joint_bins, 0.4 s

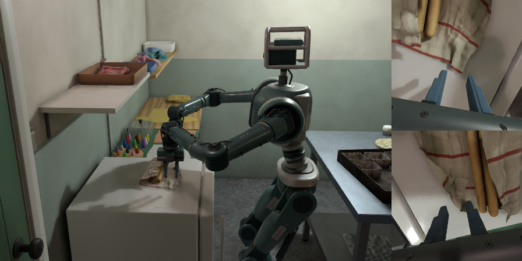R joints 83 14 -89 77 -96 88 152, 509 -28 74, 0 0 -100, 100 1 0, 30. L joints 70 40 -72 94 75 -96 -35, 490 198 69, 0 0 -100, -100 -8 0, 35. Torso joints 407. Base. Camera 203 1672 773, 12 -94 -32, -99 -12 0

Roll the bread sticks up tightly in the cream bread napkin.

131 131 130 118 131 131 115 78 135 123 131 110 130 124 115 80 128 128 128 128
